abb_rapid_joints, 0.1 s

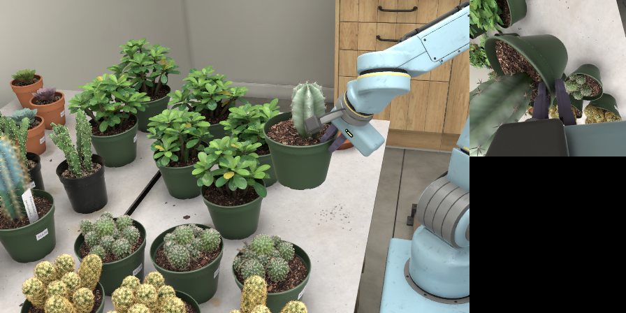R joints -48 -27 -9 133 -60 75 148, 306 46 309, 51 -23 -83, -75 35 -56, 11. Torso joints 390. Camera 147 969 848, 31 -80 -52, -95 -31 -8
MoveAbsJ [-47.5,-27.3,-9.2,132.8,-59.8,74.5,147.7], vmax, fine, tool0;
g_MoveTo 11.2;
Set_torso [390.0];

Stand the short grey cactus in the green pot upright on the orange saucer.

MoveAbsJ [-44.9,-34.7,-11.5,137.9,-62.4,74.7,144.5], vmax, fine, tool0;
g_MoveTo 0.0;
Set_torso [390.8];
